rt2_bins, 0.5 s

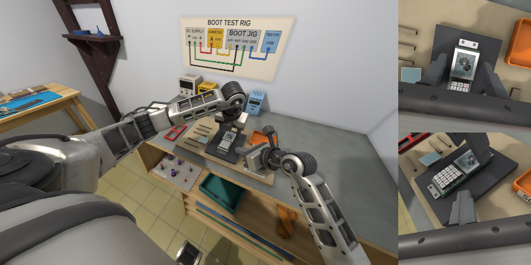R 486 90 39, 38 74 -56, 89 -46 0, 0. L 544 154 64, 34 2 -94, 5 -100 0, 59. Base. Camera 111 43 435, 64 39 -66, 52 -85 0

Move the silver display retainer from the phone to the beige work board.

0 128 128 128 128 128 128 255 128 127 117 128 128 128 117 128 128 128
